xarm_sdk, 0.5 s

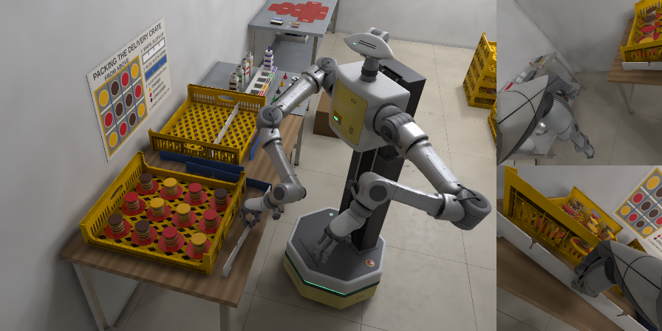R 629 156 814, 8 -6 -99, 77 -64 10, 0, tips 17 42 134, 25 58 135, 7 56 135, -11 44 65. L 506 523 1030, 0 0 -100, -99 -17 0, 104, tips 9 10 133, 25 -112 135, 6 -113 135, -11 -113 131. Base. Camera 1105 1173 2032, -32 -71 -63, -92 40 2
right.set_servo_cartesian([629.1, 156.2, 814.1, 174.2, -0.1, 50.3])
right.set_gripper_position(0)
right.move_thumb(17.2, 42.4, 133.8)
right.move_index(24.8, 57.5, 135.2)
right.move_middle(6.6, 55.6, 134.8)
right.move_ring(-11.0, 44.0, 64.9)
left.set_servo_cartesian([506.0, 522.6, 1030.0, 179.9, 0.0, -80.1])
left.set_gripper_position(850)
left.move_thumb(8.8, 9.9, 133.1)
left.move_index(24.9, -112.5, 134.8)
left.move_middle(6.5, -112.6, 135.3)
left.move_ring(-11.4, -113.3, 131.3)
base.move(0.0, 0.0, 0.0)

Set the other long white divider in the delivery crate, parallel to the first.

right.set_servo_cartesian([627.4, 129.4, 917.3, 174.2, 0.0, 50.3])
right.set_gripper_position(1)
right.move_thumb(18.2, 57.5, 128.7)
right.move_index(23.2, 49.4, 132.1)
right.move_middle(6.6, 49.3, 131.9)
right.move_ring(-11.0, 45.6, 60.9)
left.set_servo_cartesian([505.8, 522.4, 1030.2, 179.9, 0.0, -80.1])
base.move(-0.1, -0.1, 0.0)
